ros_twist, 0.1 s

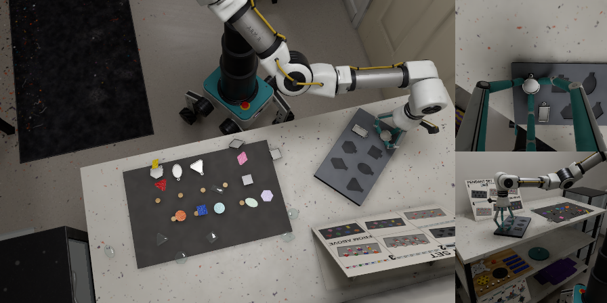R 637 25 30, 0 0 -100, -39 -92 0, 36, tips 0 -24 199, 21 12 199, -21 12 199. Base. Camera 544 -661 1242, -21 22 -95, 74 67 -1

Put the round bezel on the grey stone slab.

twist: {linear: {x: 0.000, y: 0.000, z: 0.000}, angular: {x: 0.00, y: 0.00, z: 0.00}}
gripper: {position: 0.038}
thumb: {thumb_x: 0.000, thumb_y: -0.021, thumb_z: 0.007}
index: {index_x: 0.021, index_y: 0.020, index_z: 0.005}
middle: {middle_x: -0.024, middle_y: 0.022, middle_z: 0.006}
cmd_vel: {linear: {x: 0.000, y: 0.000}, angular: {z: 0.00}}
